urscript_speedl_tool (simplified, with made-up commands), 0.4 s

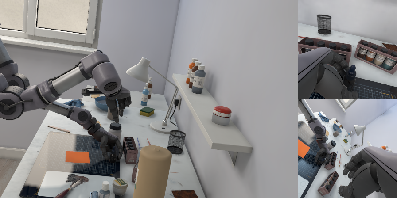R -44 453 1252, 27 95 18, 4 -20 98, 26, tips 15 27 125, 22 67 125, 5 68 125, -11 40 66, -27 37 59. L -48 737 1506, 32 72 -62, -87 -4 -50, 43, tips 15 -18 124, 23 -75 125, 5 -75 125, -11 -40 65, -27 -38 58. Base. Camera 767, 4 29 96, 99 -15 0

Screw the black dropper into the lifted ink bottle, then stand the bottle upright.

right: speedl(in_tool([0.000, 0.000, 0.000, 0.00, 0.00, 0.00]), a=5)
right: rq_move(186)
right: set_thumb([0.000, 0.000, 0.000])
right: set_index([0.000, 0.000, 0.000])
right: set_middle([0.000, 0.000, 0.000])
right: set_ring([0.000, 0.000, 0.000])
right: set_little([0.000, 0.000, 0.000])
left: speedl(in_tool([0.020, 0.001, -0.132, 0.00, 0.00, 0.00]), a=5)
left: rq_move(144)
left: set_thumb([0.000, 0.000, 0.000])
left: set_index([0.000, 0.000, 0.000])
left: set_middle([0.000, 0.000, 0.000])
left: set_ring([0.000, 0.001, 0.002])
left: set_little([0.001, 0.002, 0.003])
set_base([0.000, 0.000, 0.000])
